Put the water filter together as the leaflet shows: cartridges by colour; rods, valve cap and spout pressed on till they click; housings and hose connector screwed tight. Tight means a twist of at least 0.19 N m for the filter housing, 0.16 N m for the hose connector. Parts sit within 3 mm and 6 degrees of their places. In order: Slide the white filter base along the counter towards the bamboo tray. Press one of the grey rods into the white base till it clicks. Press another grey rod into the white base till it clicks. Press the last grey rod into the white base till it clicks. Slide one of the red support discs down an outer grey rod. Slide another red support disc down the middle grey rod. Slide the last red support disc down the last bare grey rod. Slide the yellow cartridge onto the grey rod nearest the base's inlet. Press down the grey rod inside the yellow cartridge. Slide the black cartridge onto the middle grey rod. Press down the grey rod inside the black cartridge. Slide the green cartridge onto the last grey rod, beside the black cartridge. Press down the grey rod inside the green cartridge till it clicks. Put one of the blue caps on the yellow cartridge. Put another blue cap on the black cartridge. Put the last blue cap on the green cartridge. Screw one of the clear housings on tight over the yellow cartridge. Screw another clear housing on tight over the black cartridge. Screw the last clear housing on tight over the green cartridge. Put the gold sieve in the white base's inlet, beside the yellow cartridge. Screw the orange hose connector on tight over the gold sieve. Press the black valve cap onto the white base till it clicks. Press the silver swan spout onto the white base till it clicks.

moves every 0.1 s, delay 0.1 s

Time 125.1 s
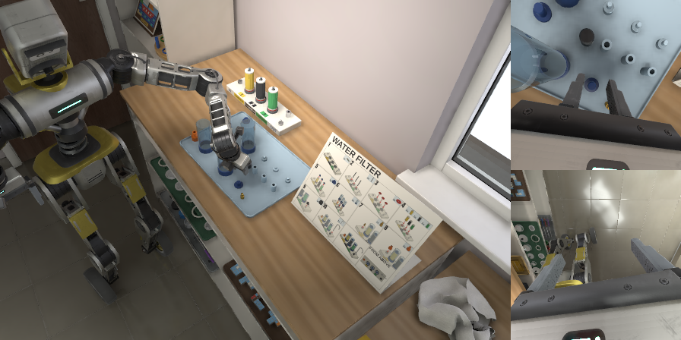C548 R348706397500600500433500426110e276653391 L487761484522593530581500441037e460705538

L499510499500500500500
hold
L500500500
hold
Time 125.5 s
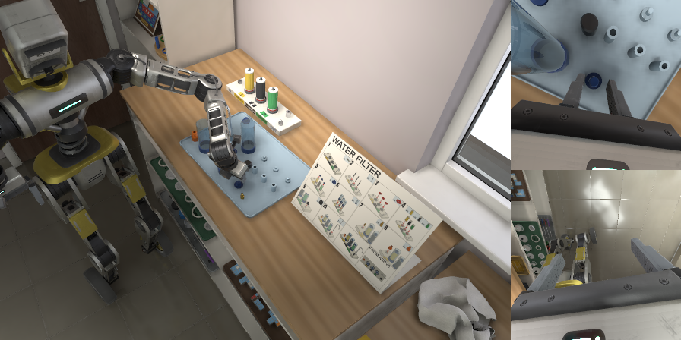C548 R348706397500600500433500426110e276653391 L486766482522593530581500442037e459707536

L500502500
L500509500
L500516500
L499517500
L499514500
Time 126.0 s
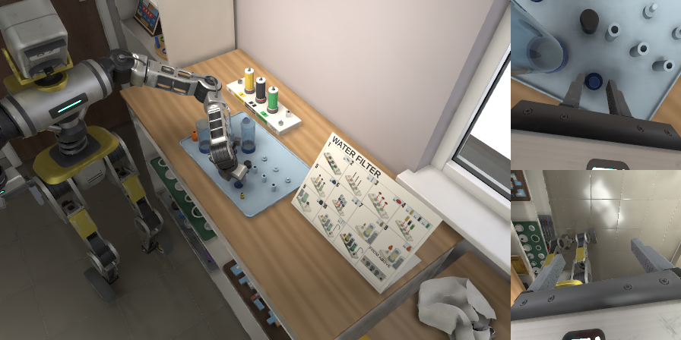C548 R348706397500600500433500426110e276653391 L486769482522593530581500442037e458709535

L500509500
L500505500
hold
hold
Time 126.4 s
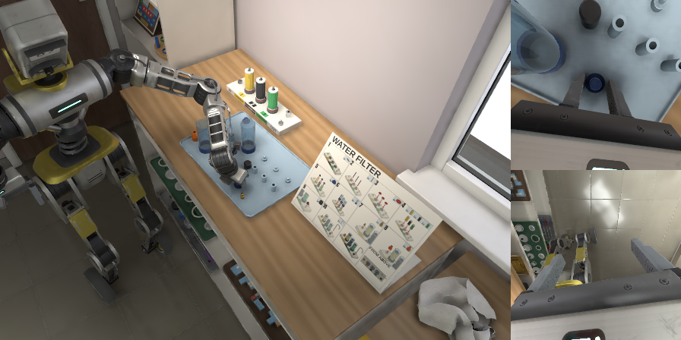C548 R348706397500600500433500426110e276653391 L486774482522593530581500442037e458710535

L500500499500500500472
hold
hold
hold
